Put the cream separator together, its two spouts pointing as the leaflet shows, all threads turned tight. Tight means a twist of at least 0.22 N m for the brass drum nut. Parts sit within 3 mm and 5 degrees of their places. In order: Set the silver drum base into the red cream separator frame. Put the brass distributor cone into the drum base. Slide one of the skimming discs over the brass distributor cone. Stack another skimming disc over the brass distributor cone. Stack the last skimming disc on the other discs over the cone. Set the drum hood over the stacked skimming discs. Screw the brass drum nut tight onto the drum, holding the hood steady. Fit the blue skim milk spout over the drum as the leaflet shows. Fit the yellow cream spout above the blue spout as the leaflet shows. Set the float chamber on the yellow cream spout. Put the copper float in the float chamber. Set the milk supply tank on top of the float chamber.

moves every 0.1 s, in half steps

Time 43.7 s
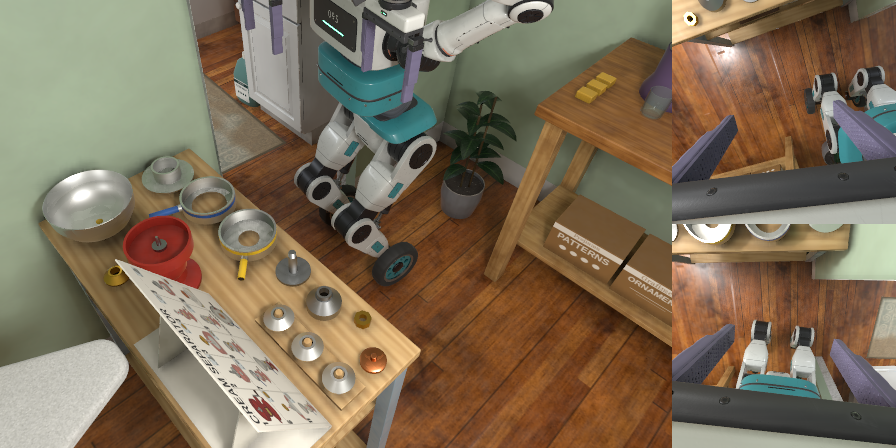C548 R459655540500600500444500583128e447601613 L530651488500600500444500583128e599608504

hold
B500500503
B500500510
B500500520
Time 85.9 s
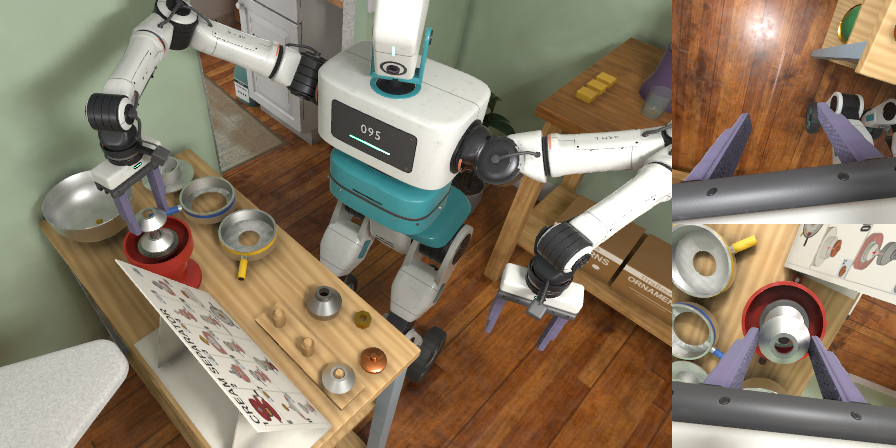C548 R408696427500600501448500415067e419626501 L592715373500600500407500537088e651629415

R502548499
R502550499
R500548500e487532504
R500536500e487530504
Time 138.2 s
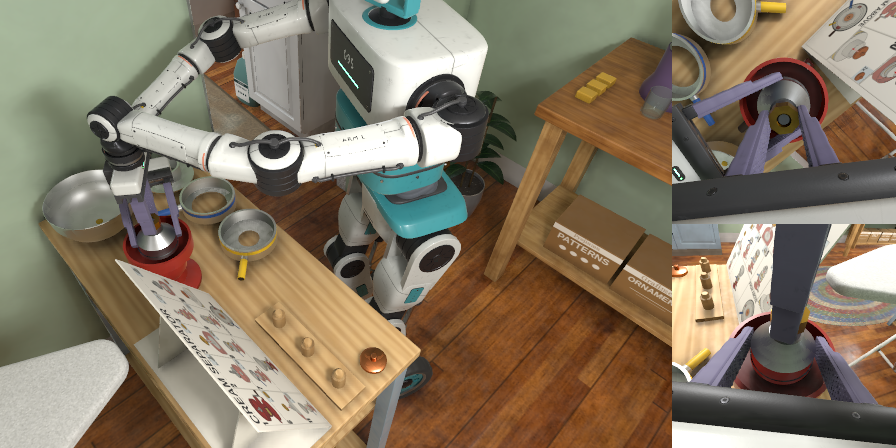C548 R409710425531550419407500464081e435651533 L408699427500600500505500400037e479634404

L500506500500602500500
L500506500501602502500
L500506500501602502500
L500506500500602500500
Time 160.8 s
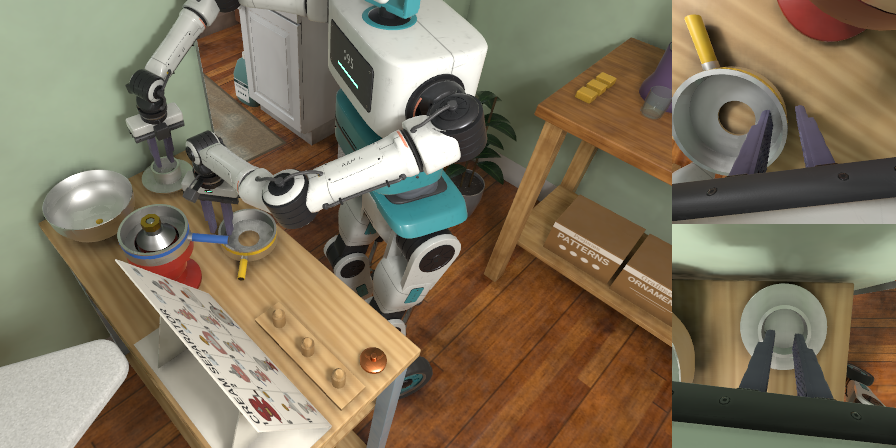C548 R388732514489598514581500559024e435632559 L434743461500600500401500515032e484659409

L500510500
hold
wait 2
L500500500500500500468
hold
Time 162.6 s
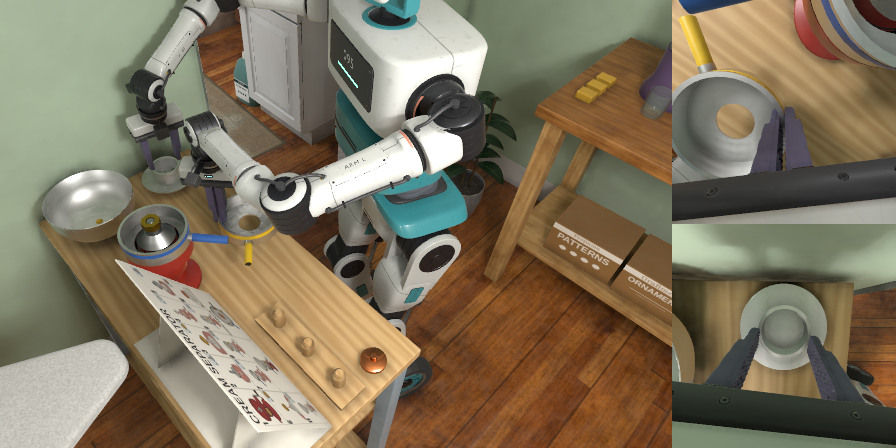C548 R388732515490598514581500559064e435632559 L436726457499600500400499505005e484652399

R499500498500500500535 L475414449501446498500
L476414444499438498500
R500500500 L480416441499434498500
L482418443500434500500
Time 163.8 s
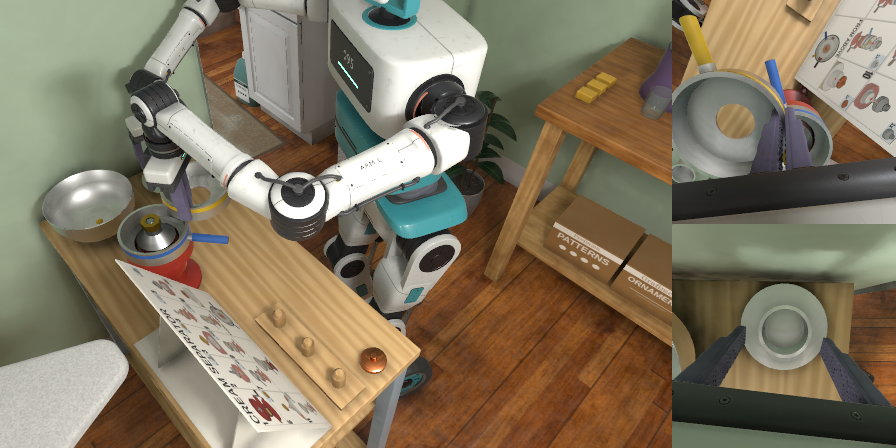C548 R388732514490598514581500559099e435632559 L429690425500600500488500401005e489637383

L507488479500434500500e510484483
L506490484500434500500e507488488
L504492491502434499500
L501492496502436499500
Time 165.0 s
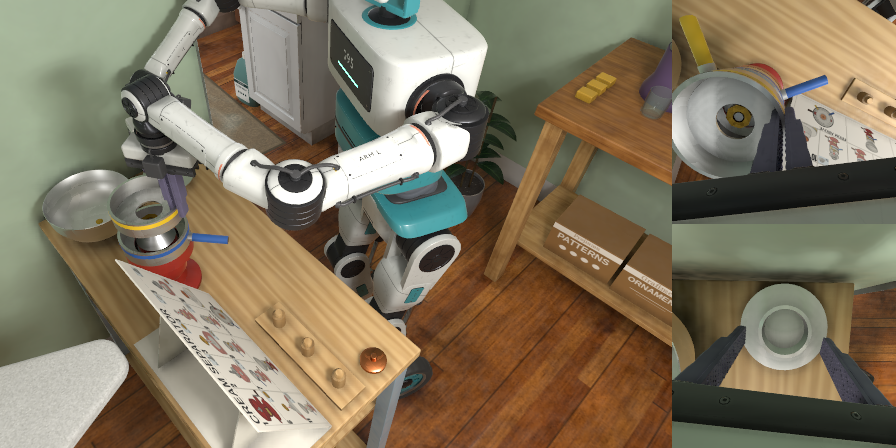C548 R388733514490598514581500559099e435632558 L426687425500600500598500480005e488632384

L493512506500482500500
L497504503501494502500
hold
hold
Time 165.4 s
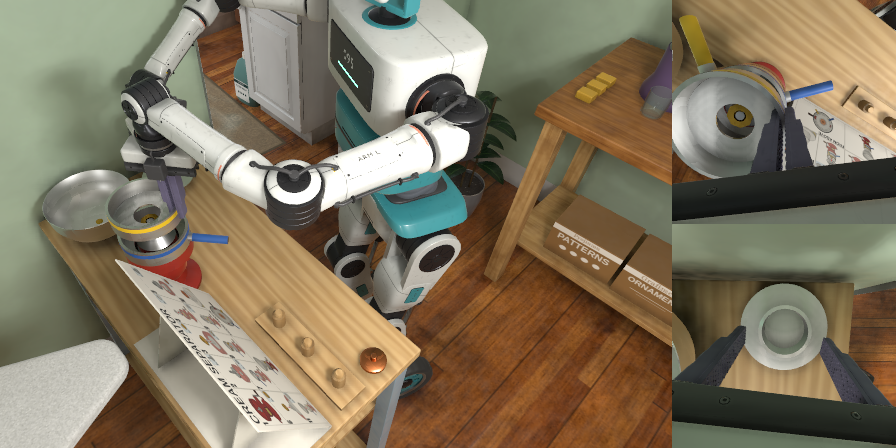C548 R388732514490598514581500559099e435632559 L425689425500600500599500489005e487633385

R499514502 L501502496500506500500
R498528507 L501510496500512500500
R498538507 L499532496
R497542505 L499548498500502500500
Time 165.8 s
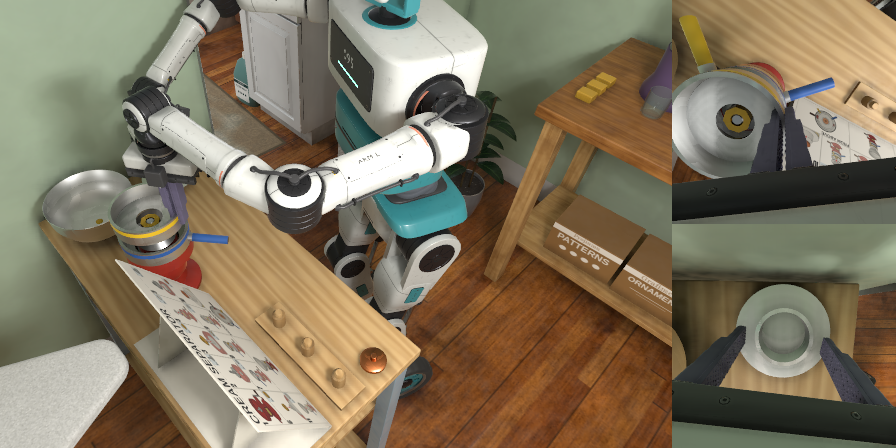C548 R387738515490598514581500559099e435635558 L425692425500600500599500483005e488634384

R497532505 L500544500
R499520502 L500532500
R498508501 L500514500
R500502500
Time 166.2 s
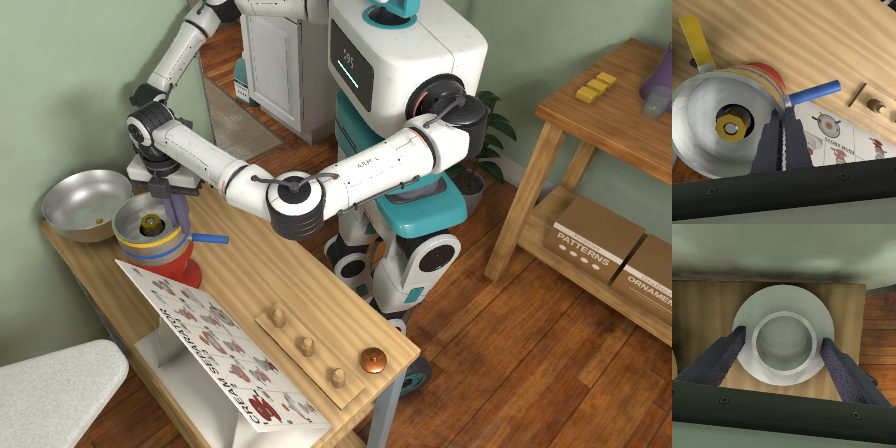C548 R387743516490598514581500559099e435638556 L425699425500600500599500483005e488638384

hold
hold
R500500500500502500460 L500502500500500500521
R500500500500502500460
R500500500500500500460
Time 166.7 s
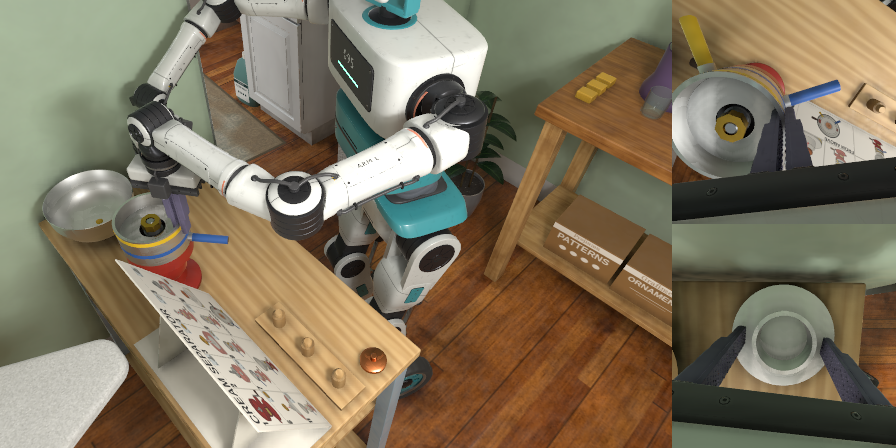C548 R387743516490598514581500559099e435638556 L425699425500600500599500483005e488638384

hold
hold
R500500500500500500460
R500500500500500500490
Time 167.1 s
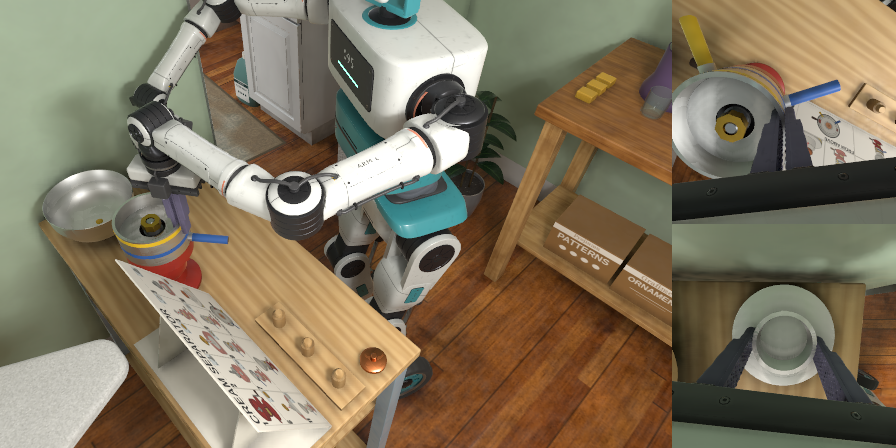C548 R387743516490598514581500559074e435638556 L425699425500600500599500483005e488638384

R500500500500500500490
R500500500500500500490
hold
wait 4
R501478498 L502474499500500500514
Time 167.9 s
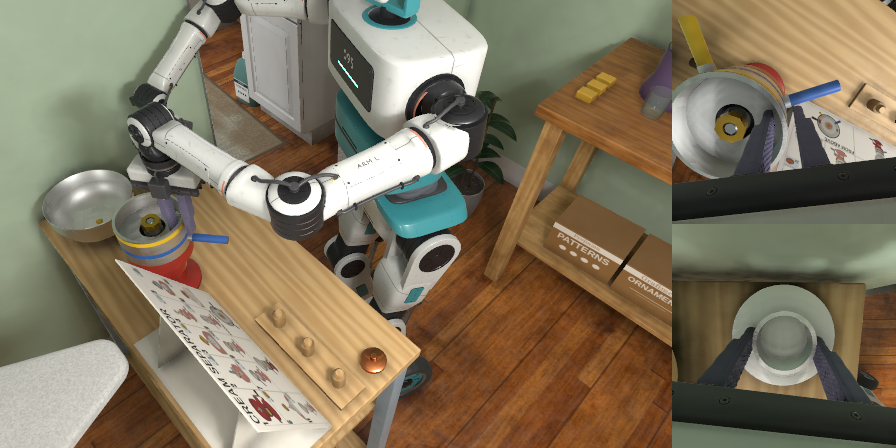C548 R387742516490598514581500559074e435638556 L425699424500600500599500483026e488638384

R502452493499498498500 L504448499
R504428478499496498500 L511438495
R509418464500492500500 L522444490
R511416451500490500500 L536468482502500499500
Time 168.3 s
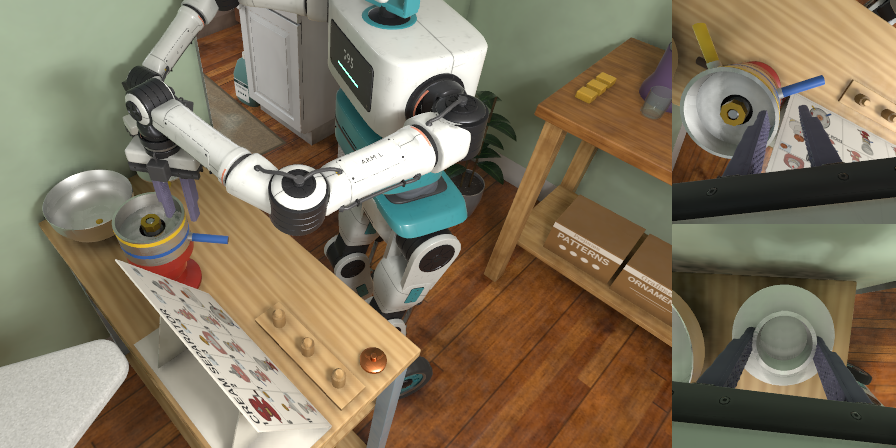C548 R388726510489599513578500562074e435631558 L429686423500600500599500483040e489632382

R515420442500488500500 L553496473504500499500
R515424436500486500500e494460471 L571522466505500496500
R515424434499486498500 L584536460
R515424436499486498500 L590544456504500499500
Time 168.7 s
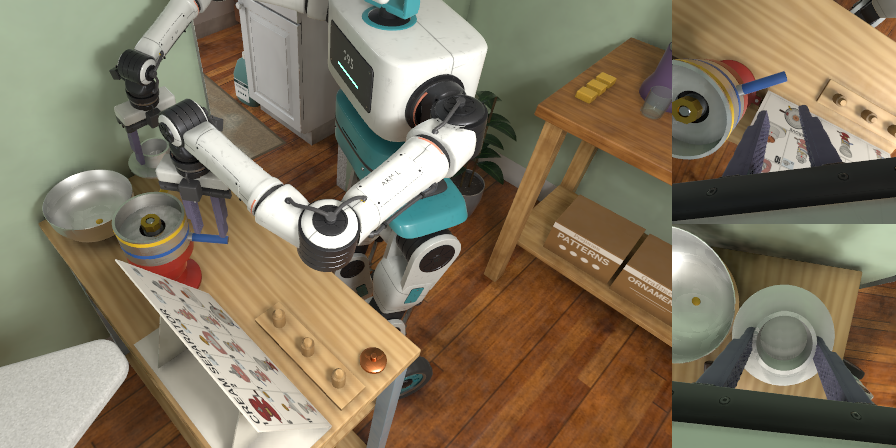C548 R391709496489599512571500570074e434623553 L445692415500600503599500483040e500636368

R515424436500486500500 L590546456506500498500
R517424435500488500500 L590546456505500496500
R517426433500488500500 L588546457505500496500
R516432431500484500500 L588546457
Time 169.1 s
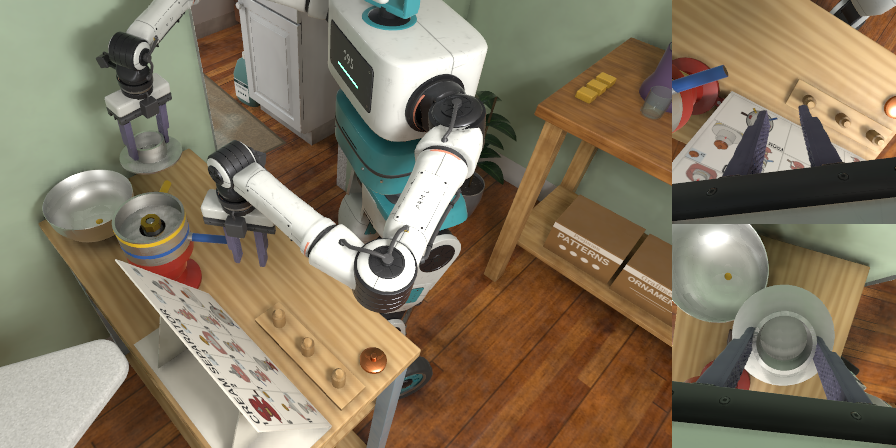C548 R395693481487599511563500577074e433615544 L465702405501600507599500484040e520642355

R517438427500484500500 L590546456504500499500
R521452417500482500500 L590546458506500498500
R522468409500480500500 L588546457506498498500
R523480404498480501500 L588546457503498497500
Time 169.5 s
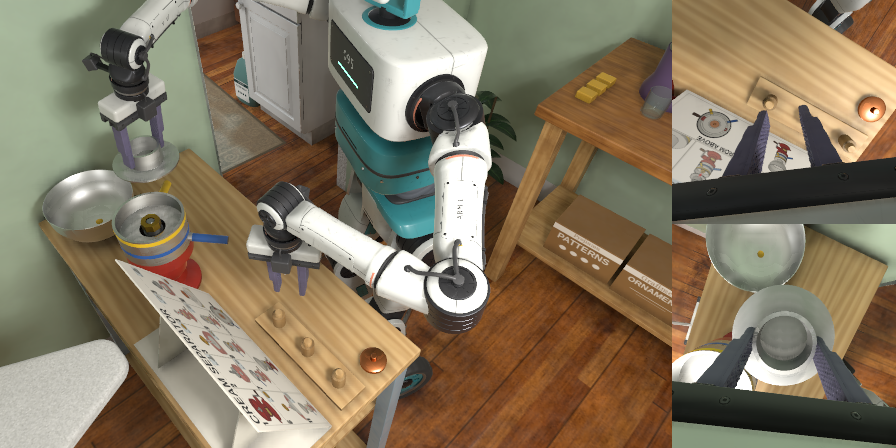C548 R399683462486599509552499586074e434612529 L485713395501599510599501485040e544644348

R523486402498480501500e515494419 L588546457503500497500
R523490404499480502500 L588544457506500498500
R523490404501480502500 L590544456506500498500
R524494406501480502500 L588546457504500499500
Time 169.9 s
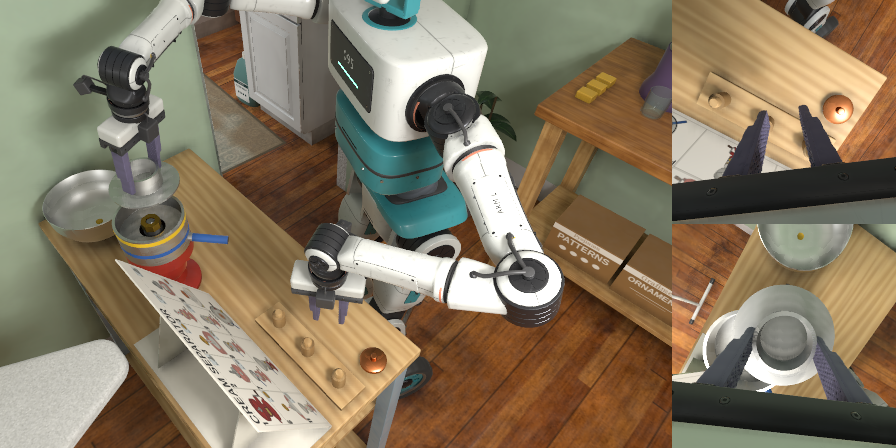C548 R405681441485599507538499593074e438612510 L505723386502599514599500484040e568638348

R521500411499482502500 L586546459504500499500
R516510431499486502500 L586548459504500499500
R510514456498490501500 L580550461504500499500
R505510480 L558546471
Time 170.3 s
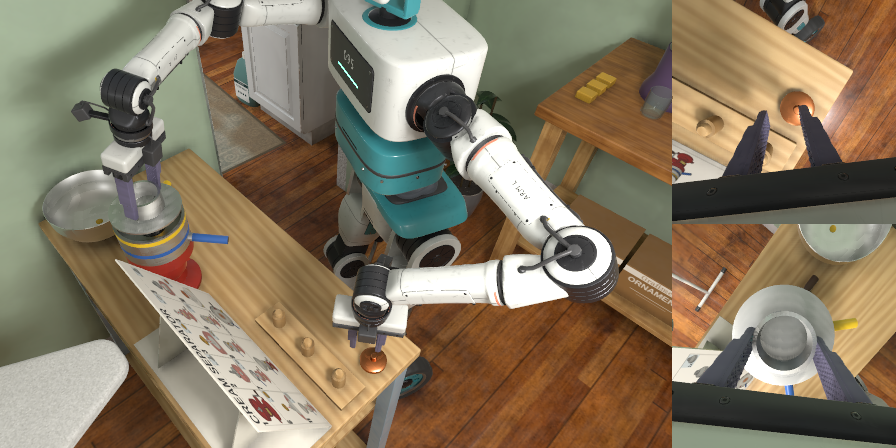C548 R408683427484599505529500596074e445615495 L523734377503599517599500484040e583629352

L534536482
R498500501 L516520491
hold
hold
hold
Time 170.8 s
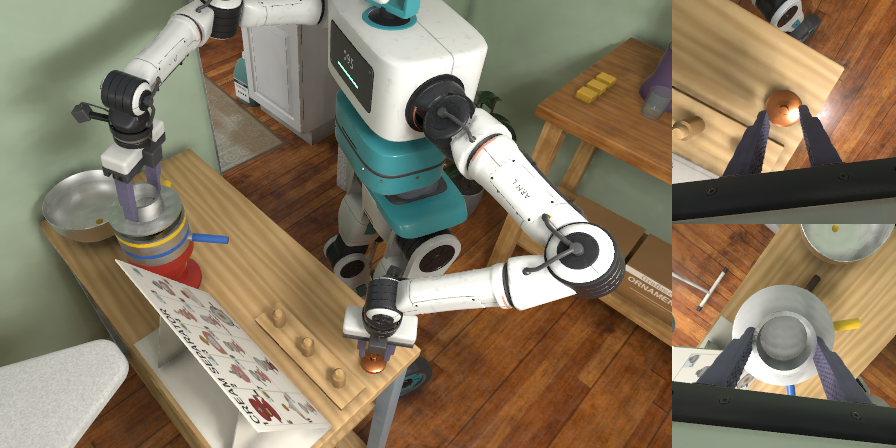C548 R408683427484599505529500596074e445615495 L526737375503599517599500484040e585628352

hold
L500500500
R500506500 L501510502502500499500
R500518500 L501526504
R500524500501498502500 L501532504
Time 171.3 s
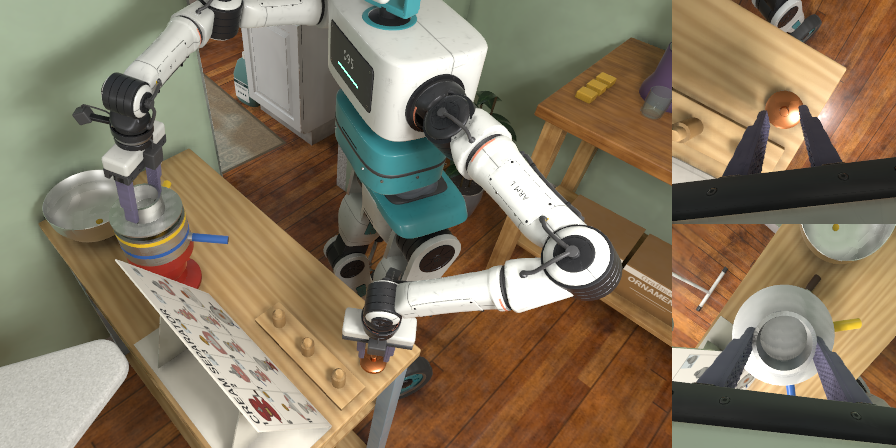C548 R408685427484599505529500596074e445616495 L526740376503598518599500484040e584630352

R500520500 L501528504
R502512501500500500500 L501518504
L501508502
hold
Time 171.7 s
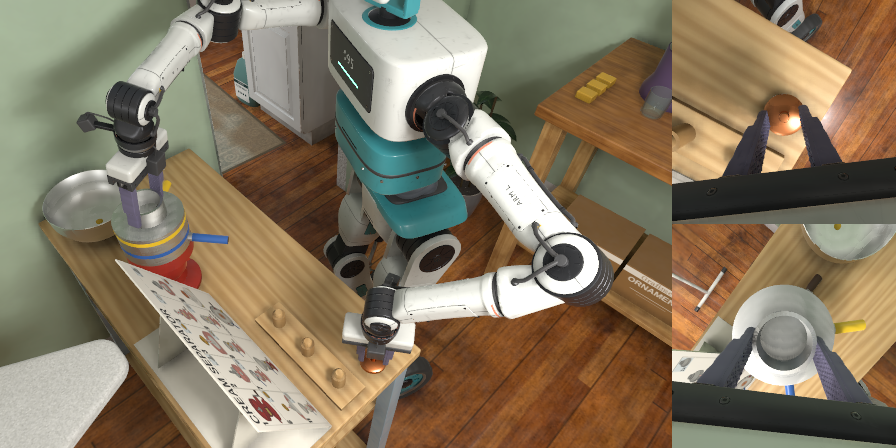C548 R408688427483598505528500596074e444618495 L526744376503598518599500484040e582632351

L500500500
hold
R500502500500500500518 L500500500500500500460
hold
hold
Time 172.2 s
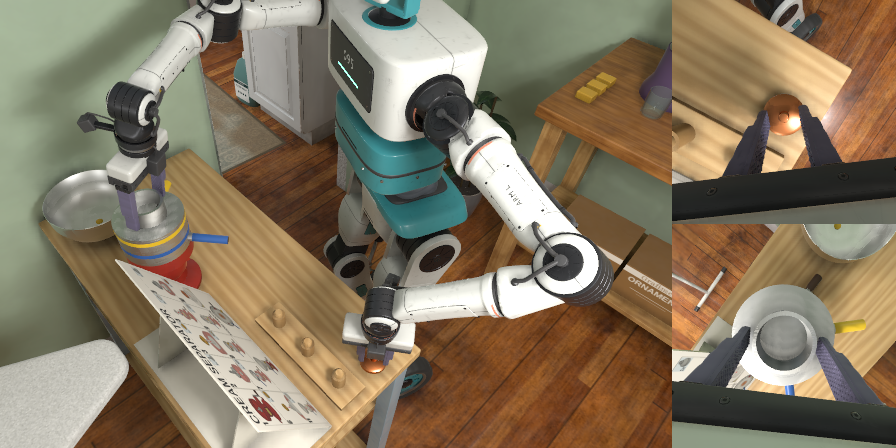C548 R408688427483598505528500596088e444618495 L526744376503598518599500484040e582632351

hold
hold
hold
hold
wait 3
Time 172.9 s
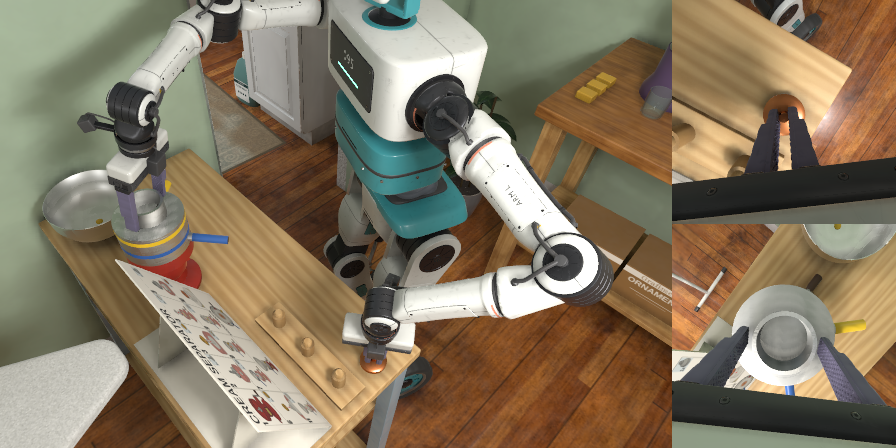C548 R408688427483598505528500596092e444618495 L526744376503598518599500484012e582632351

R500476500 L496474501
R498452501500502500500 L489450505500498500500
R496440507498504499500 L472438512500496500500
R490444517498508499500 L453436519500496500500
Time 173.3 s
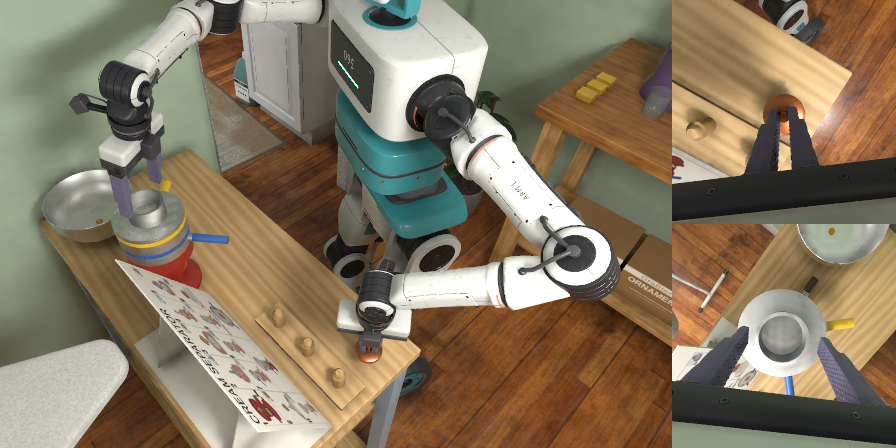C548 R407678428483599504530501595092e445614496 L522733378502598517599500486012e584629352

R481466530496516499500 L435440528500494500500
R474494542496524499500 L420446535500492500500
R466518555494530500500 L415448536499492498500
R461536563494532500500 L415448536499492498500e420532483
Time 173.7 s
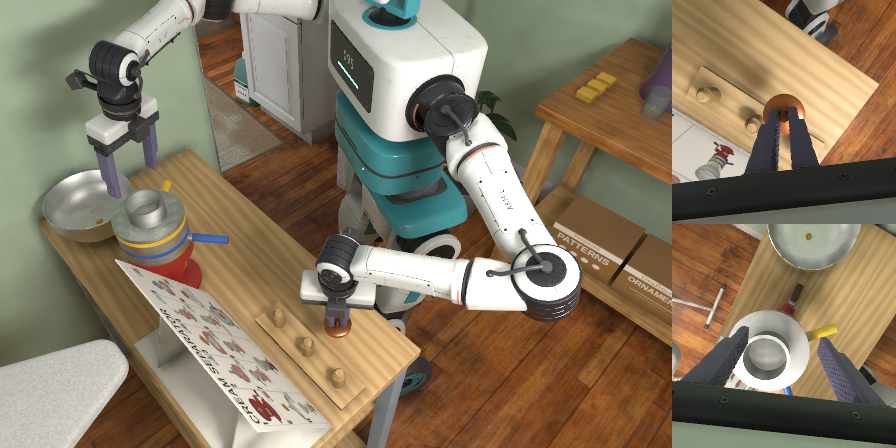C548 R401678439484599503548505587092e440611505 L504721386502599517600499492012e573636349

R462550565491532498500 L413450537500492500500e415524486
R461558563491534498500 L413450537501492502500
R461562563493534498500 L415450538501492502500
R461564563493534498500 L415448536500492500500
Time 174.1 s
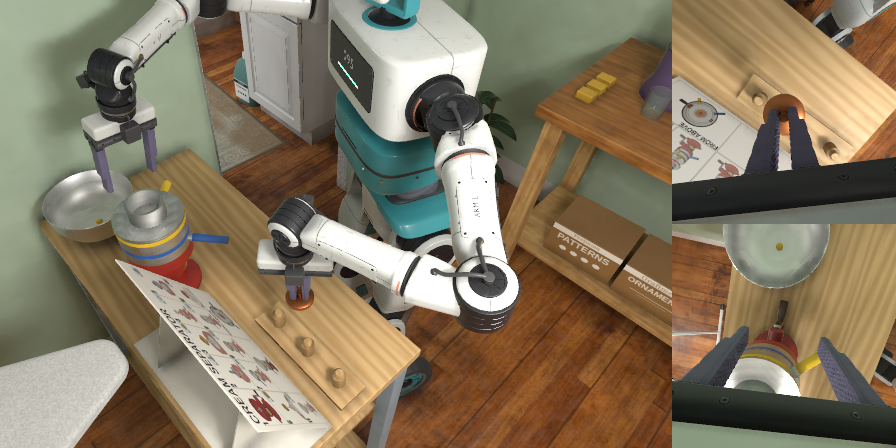C548 R393691453486599501569509571092e435617519 L485710394501599517600500498012e553641347

R462564565493534498500 L413450537500492500500
R462564565491534498500e489522549 L413450537500492500500
R461564563491534498500e491524544 L415448536501492502500
R463564562493534498500e495532541 L415448536501492502500
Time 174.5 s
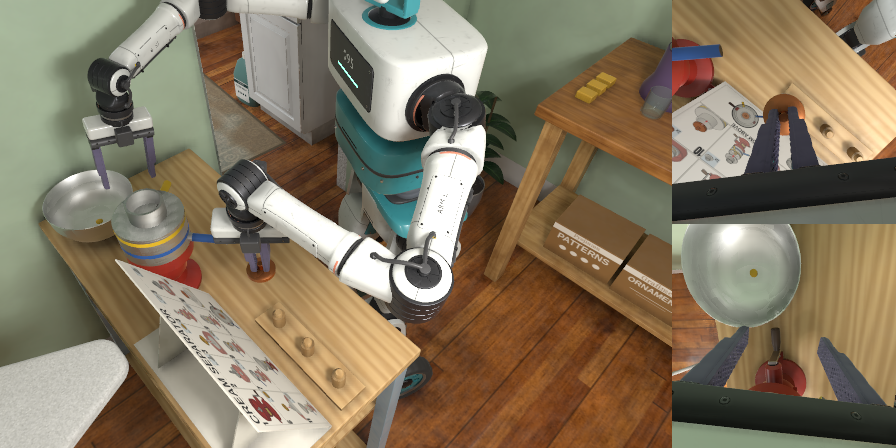C548 R384705467488599498586512550092e432623530 L466698402500598517600500505012e531641351

R463568562493532498500 L413450537500492500500
R466568557493528498500 L413450537500492500500
R476556542495522497500 L415450536499490502500
R486540523498512499500 L415448536499490502500
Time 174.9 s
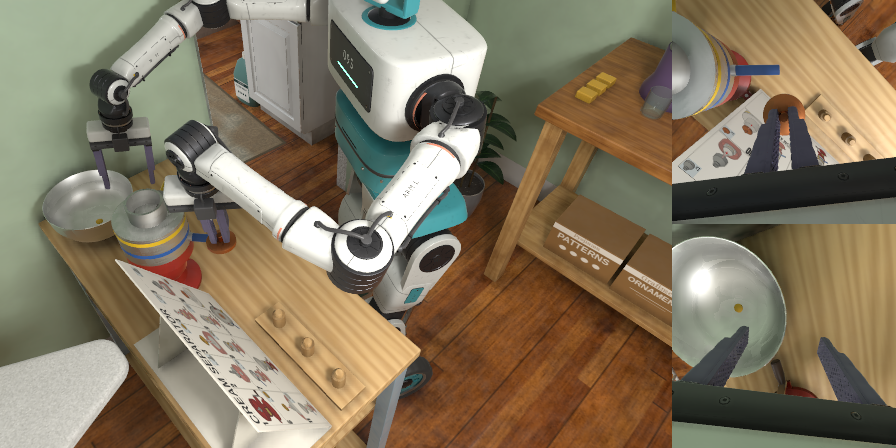C548 R378718478489599496594511533092e432631536 L448688410499599517599499510012e512637359

R492520508500506500500 L415448536501492502500
R499506502 L413450537501492502500
L411456537499492502500
L411462537499492502500
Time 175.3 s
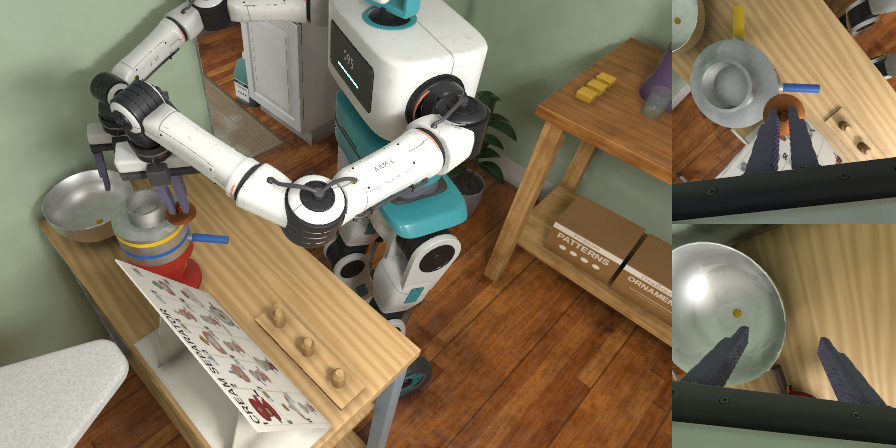C548 R377721479489599497595511530092e432633536 L427676419499599517598498517012e495630374

L409474538501490504500
L410486535501490504500
R500500500 L429502528499494502500
L451514518499496502500
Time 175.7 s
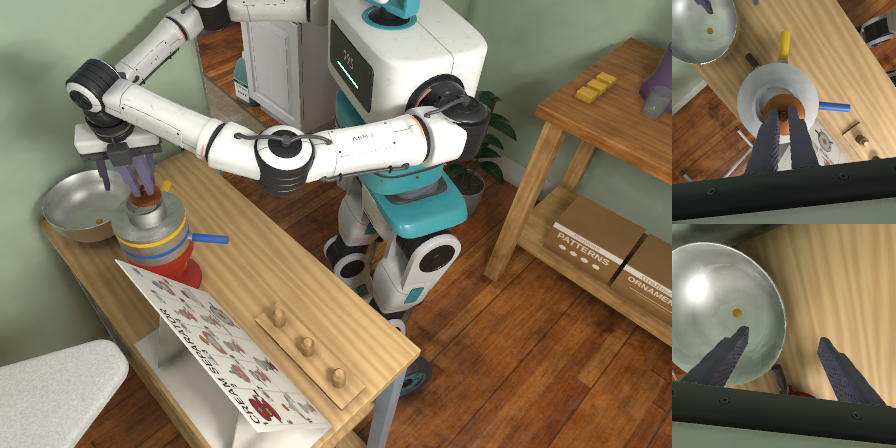C548 R377721479489599497595511530092e432632536 L411673426498598518597498523012e483624394

L473512508
hold
hold
hold
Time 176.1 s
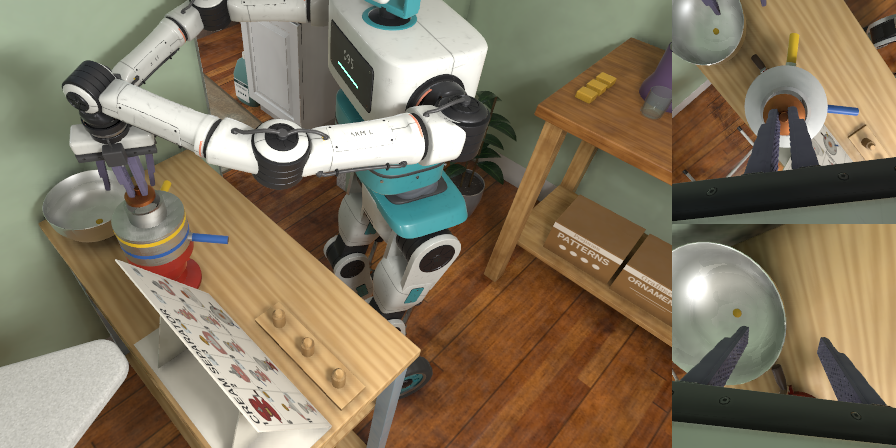C548 R377721479489599497595511530092e432633536 L408675427496598517597500524012e482624397

R498514499500500500460 L502518499
R495530497500500500460 L502534499
R495540497500498500460 L502544499
R493542498501498502460 L500546500
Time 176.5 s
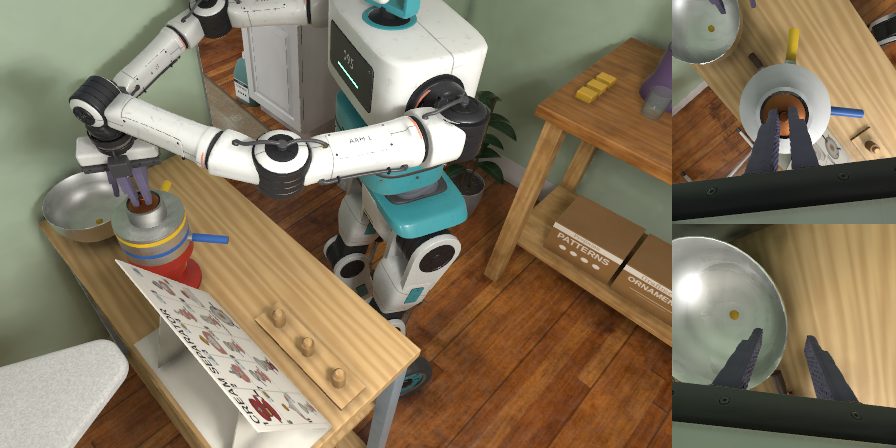C548 R376727478489599497594511531052e432636534 L408683427496598517597500523012e482628396

R496534499501500502480 L500538500
R498522499 L500526500
L500512500
L500504500
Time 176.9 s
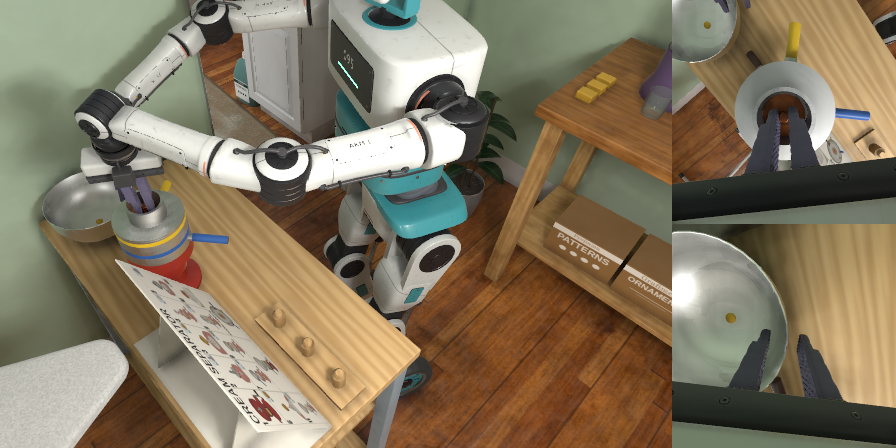C548 R376731478489599497594512531036e432639532 L408687427496598517597500524012e482631395

hold
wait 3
R500500500500500500464 L500502500498500501516
hold
hold
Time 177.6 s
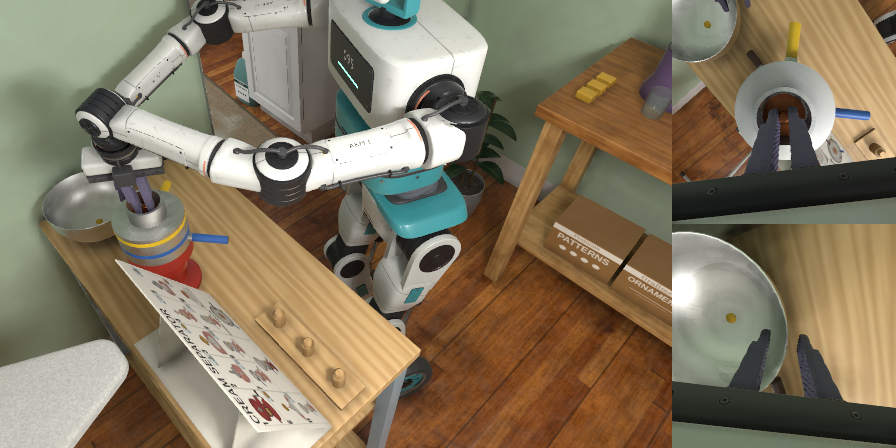C548 R376731478489599497594512531036e432639532 L408687427496599517597500524012e482631395

hold
hold
hold
L500500500
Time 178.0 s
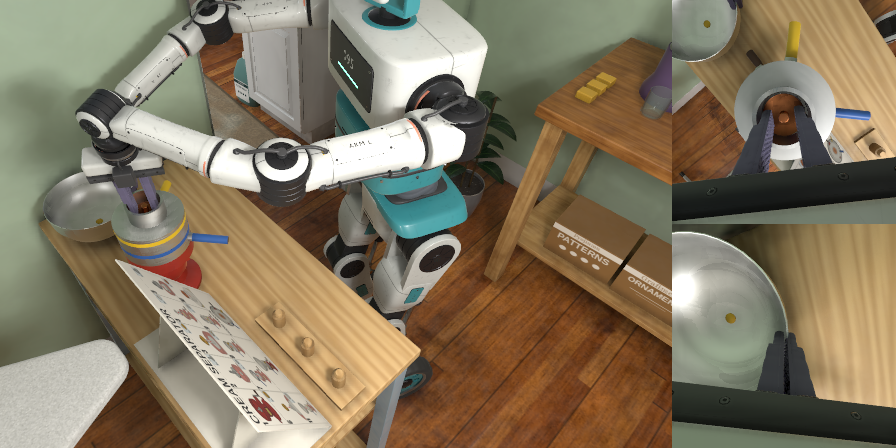C548 R376732478489599497594511531002e432639532 L408687427496599517597500524028e482631395

hold
hold
R501476498498502501500 L502478499
R505448495 L503454497
R514422484499504502500 L510440493
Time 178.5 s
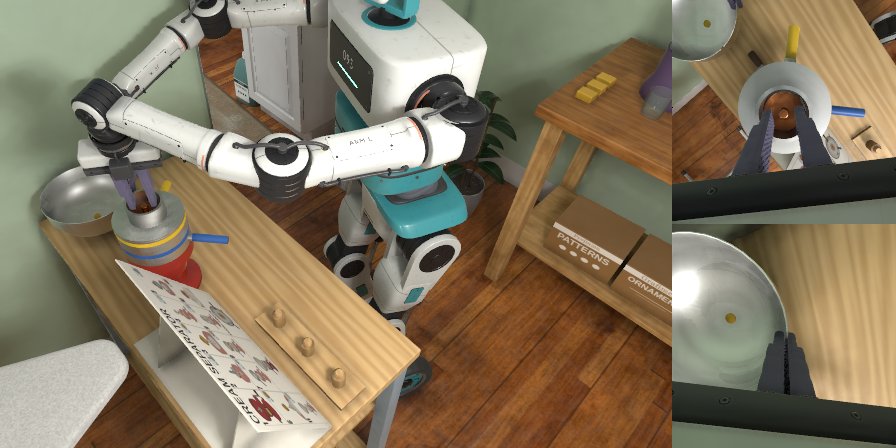C548 R377724477489599497595511529002e432636533 L408681427496599517597500524028e482628395

R529410471501508502500 L521444486
R537408463500510500500 L538460471498500499500
R544414457500512500500 L553478458496500499500
R547418452500514500500 L567494448495500497500
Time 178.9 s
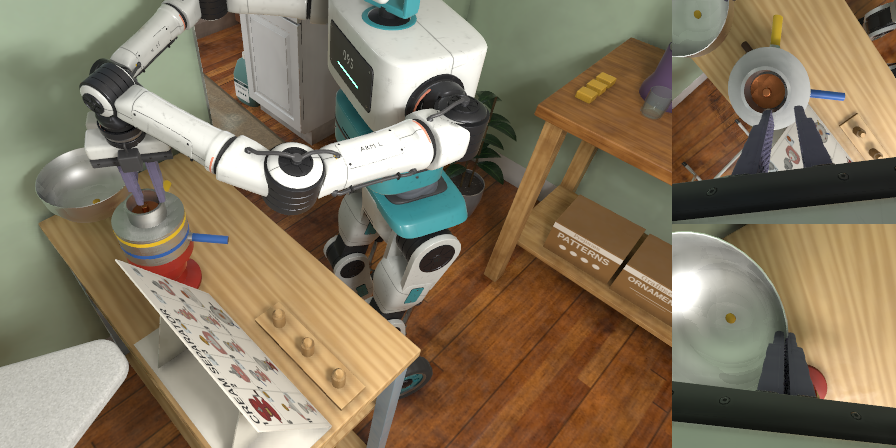C548 R386705469489599498597511521002e432625534 L418673419496599514597501524028e487625385

R547416452498514501500 L577504441495500497500
R547416452498512501500 L580510438495500497500
R547418454500512500500e511450472 L582512438495500497500
R547420452501514502500 L582512438495500495500
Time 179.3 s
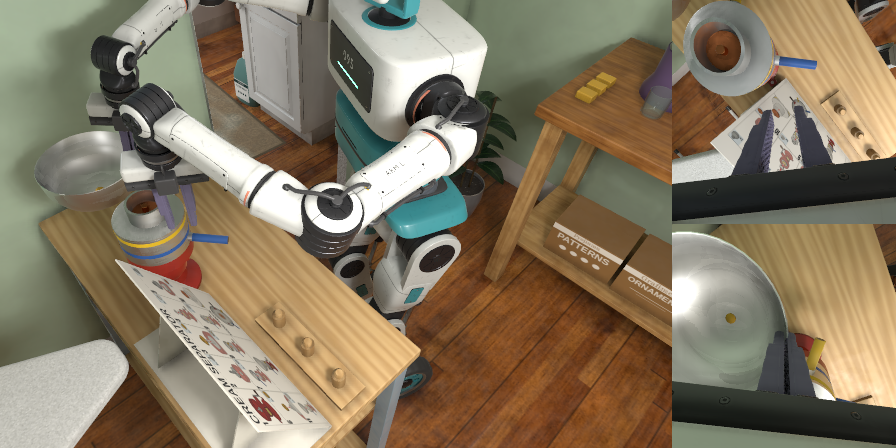C548 R396686458490599499599510510002e433615528 L436675405496599510597501524028e501628368

R549420451501514502500 L582512436495500495500
R550422449498514501500 L582510438495500497500
R551428446499516502500 L582510438495500497500
R556436441501516502500 L582510438495500495500
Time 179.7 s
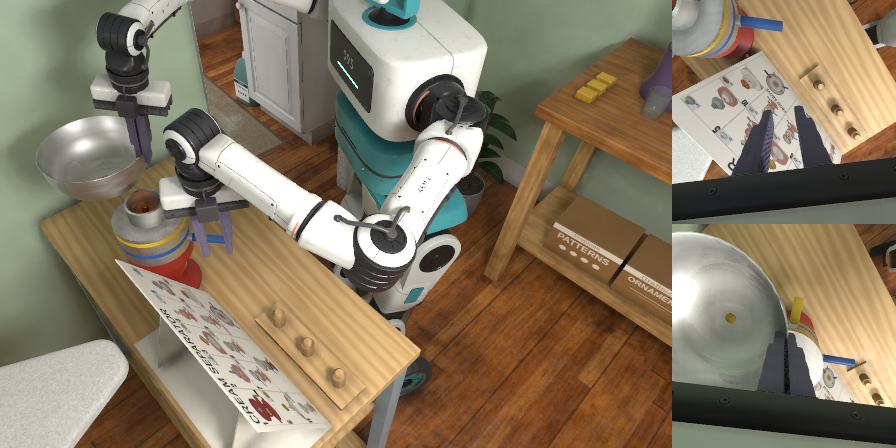C548 R408670446489599501599511498002e437606519 L454677391498600505597501524028e517630356

R559444436501518502500 L582510438495500495500
R564454430499520502500 L578510439495500497500
R567466429499520502500 L575510442495500497500
R566478430499520502500 L558508455495500497500
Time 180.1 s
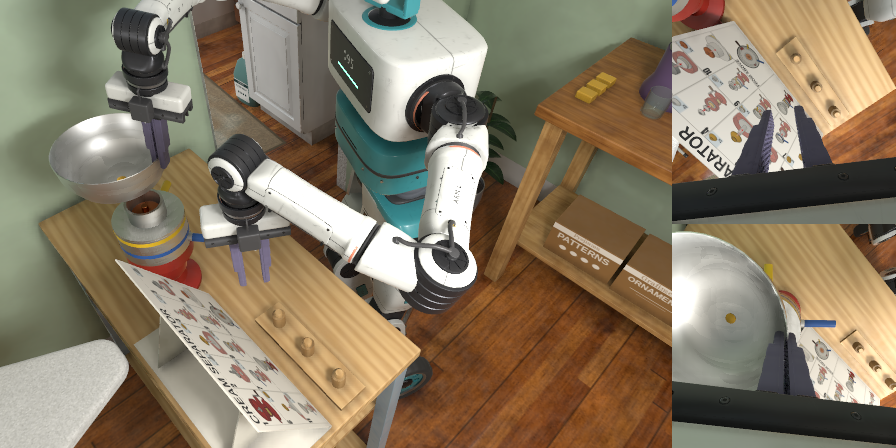C548 R423661431490599502598511482002e444601504 L471680378499600501597501524028e536631348

R560488433501518502500 L538506471
R546502448501514502500 L519502486
R532510464499510502500 L505500496499500498500
R514508484
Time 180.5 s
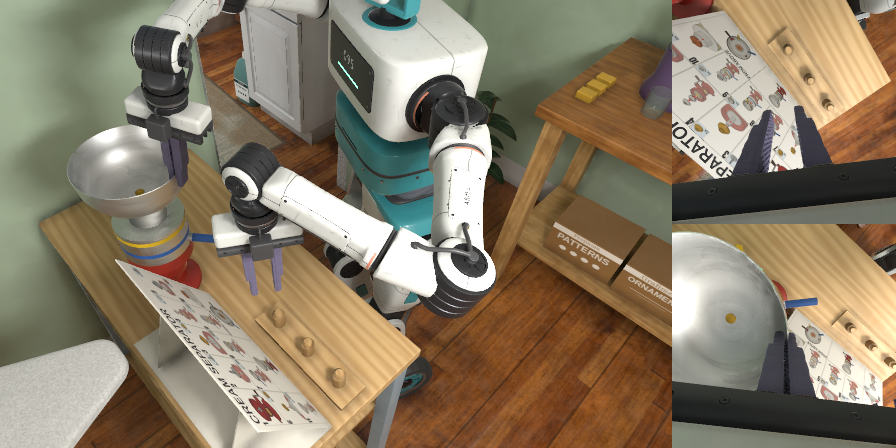C548 R432662420489599503595511472002e451601492 L474680375500600501597500524028e542631347

R503502495
hold
R500498500501500502500
R500500500
R500510500
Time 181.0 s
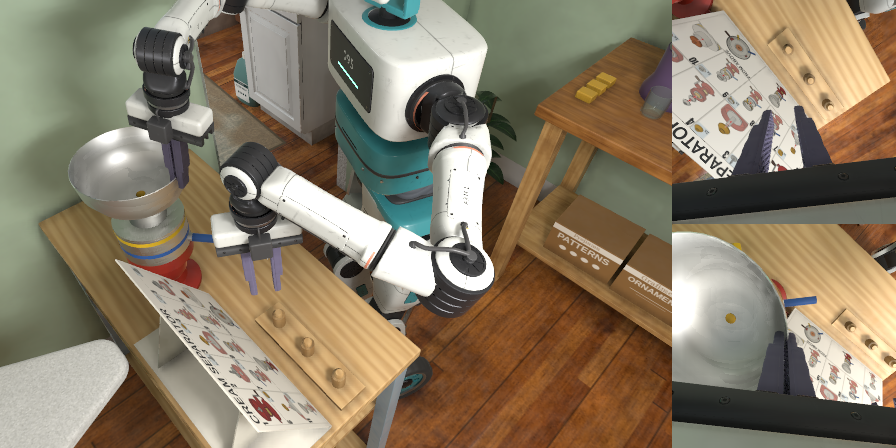C548 R432662420489599503595511472002e451601492 L474680375500600501597500524028e541631347

R500522500501500504500
R501522502
R501516502
R500508500
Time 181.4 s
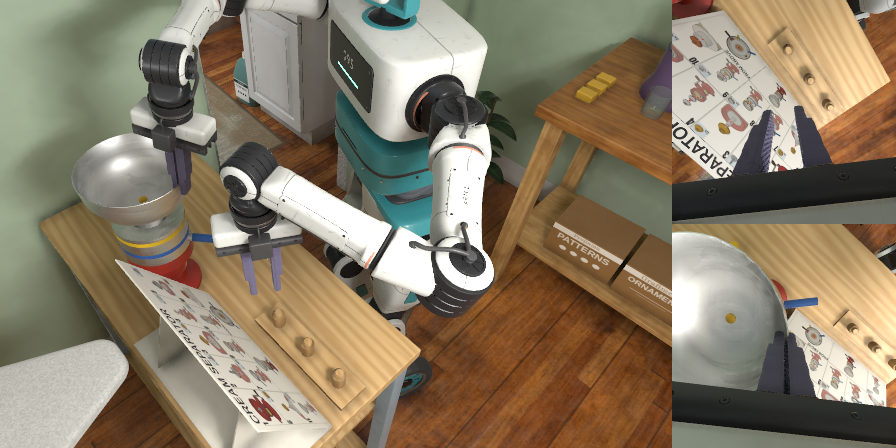C548 R432667420488599503595512472002e450603493 L474680375500600501597500524028e541631347

hold
hold
R498502501499500498527
hold
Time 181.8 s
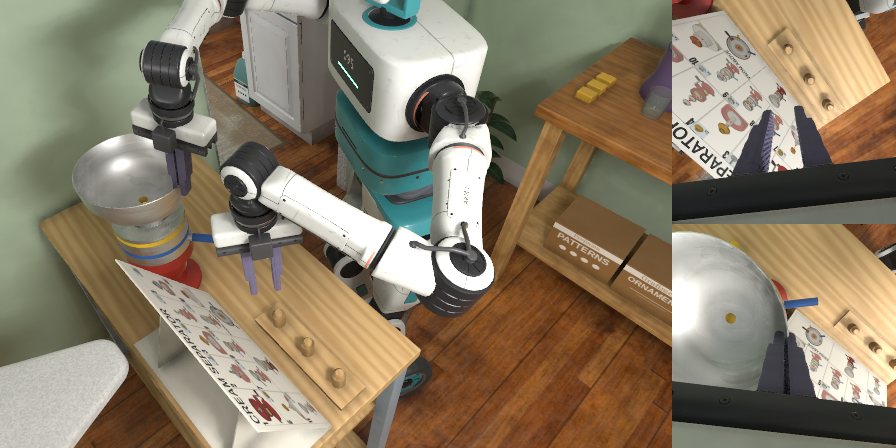C548 R432667420488599503595512472002e450603492 L474680376500600500597500524028e541631347

hold
hold
hold
hold
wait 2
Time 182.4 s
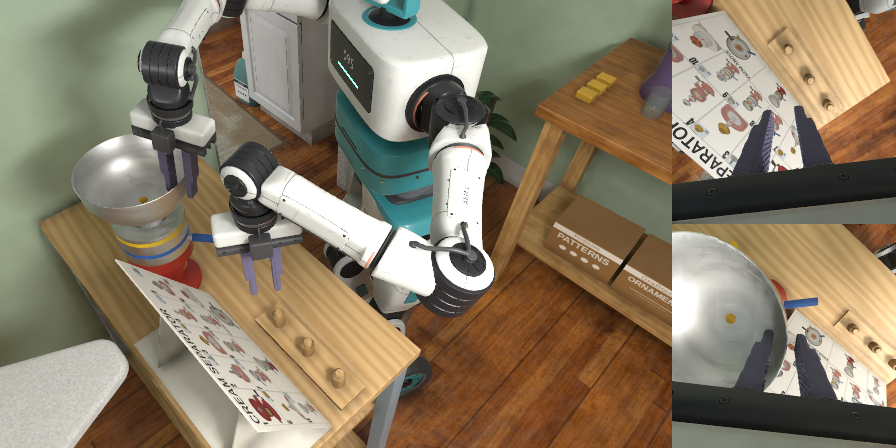C548 R432667420489599503595512472029e450603492 L474680376500600501597500524028e541631347

R502474499500500500540 L500500500500500500540
R502448501 L500500500500500500540
R507438510 L502500499500500500540
R510440520 L500500500500500500539
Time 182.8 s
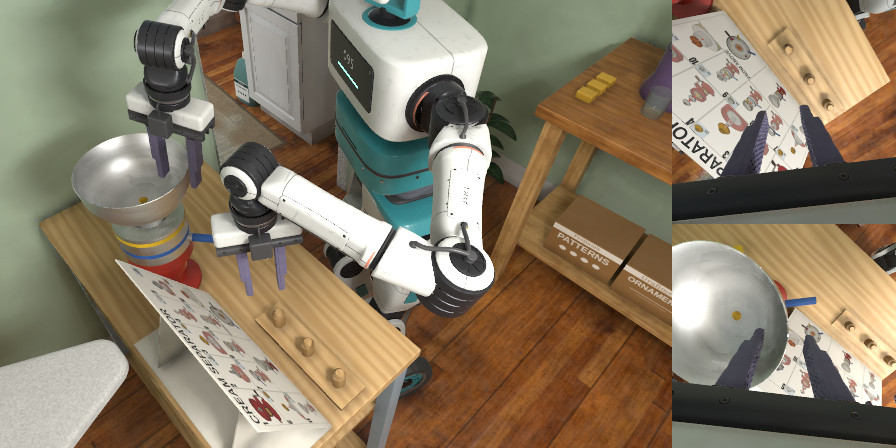C548 R433658421489599503595512472063e452599493 L474680375500600501597500524053e541631347

R517456537499500496500
R526480555e477470560
R535500573498500494500e469474581
R545514587500500492500
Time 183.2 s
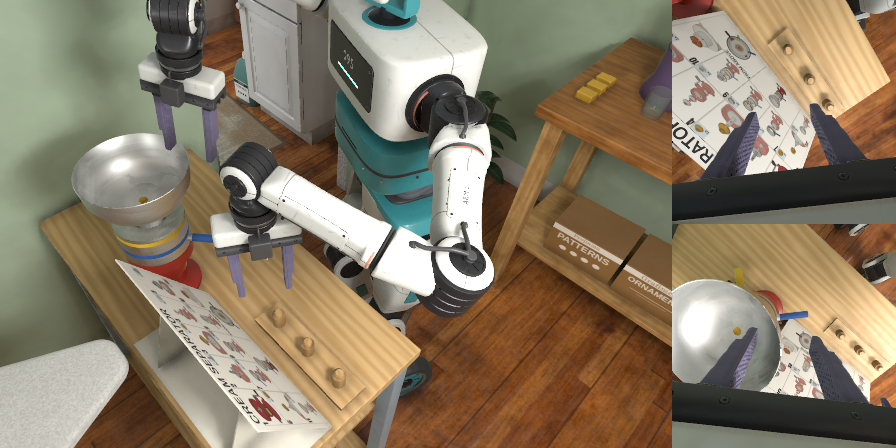C548 R438652433491600502596509472069e448593506 L474680375500600501597500524068e541631347

R547520595500500492500
R547522595500500492500
R547522593500500492500
R545522587500500492500
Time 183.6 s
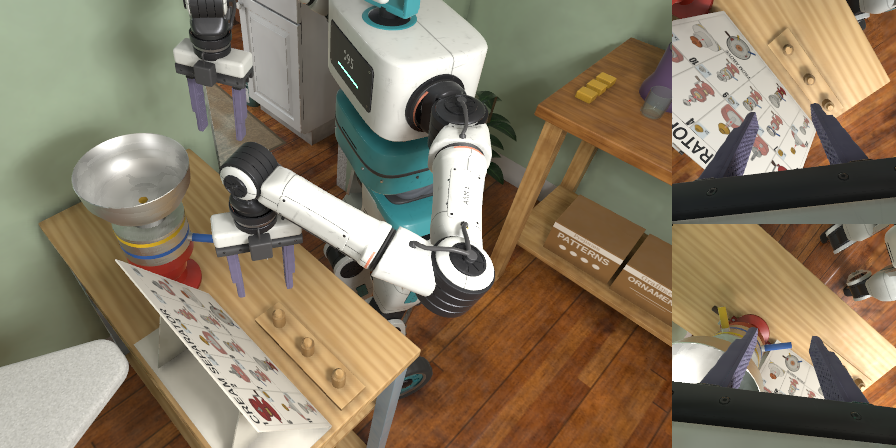C548 R449657453496600500596504472069e442592528 L474680375500600501597500524070e541631347

R536518569500500492500
R523512545
R513506523
hold
